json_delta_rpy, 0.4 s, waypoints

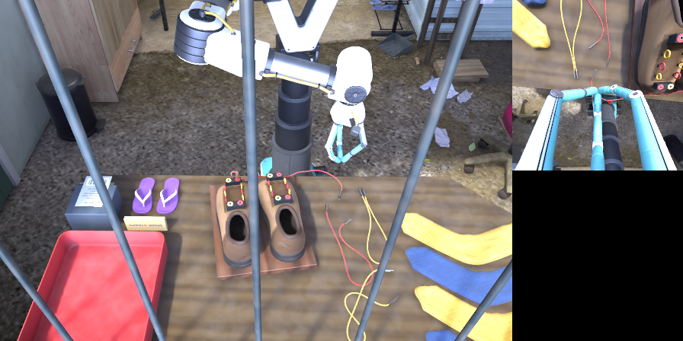R 451 33 957, -1 1 -100, -56 -83 -1, 1, tips 0 -7 199, 6 4 200, -6 4 200. Base. Camera 1298 -304 1835, -69 8 -72, 14 99 -2

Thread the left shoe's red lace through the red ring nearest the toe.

{"arm": {"position": {"x": -3.6, "y": 14.0, "z": -7.0}, "rotation": {"roll": -0.9, "pitch": -0.1, "yaw": 6.0}, "grip": 0.00, "thumb": {"thumb_x": 0.0, "thumb_y": 0.0, "thumb_z": -0.4}, "index": {"index_x": -0.9, "index_y": -0.3, "index_z": -0.3}, "middle": {"middle_x": 0.4, "middle_y": -0.1, "middle_z": 0.1}}, "base": {"forward": -0.1, "left": 0.5, "turn_left": 0.0}}
